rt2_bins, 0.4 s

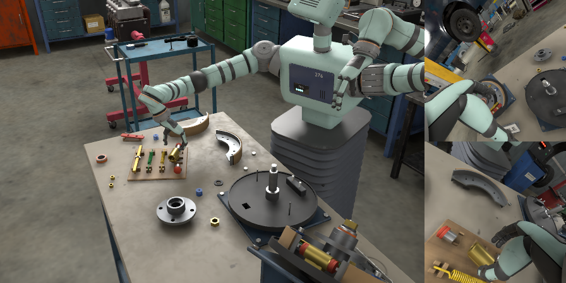R 574 -279 81, 9 -19 -98, -45 87 -21, 46, tips 13 10 105, 18 69 105, 3 68 105. L 444 279 380, 0 0 -100, -100 0 0, 81, tips 13 10 103, 18 -89 104, 3 -90 105. Base. Camera 1354 660 814, -62 -59 -51, -68 74 -3

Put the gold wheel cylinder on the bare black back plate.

0 128 128 114 128 128 128 111 128 128 128 128 128 128 128 128 128 128 128 128 128 128 128 0 128 128 128 128 128 128 128 128 128 128 128 128
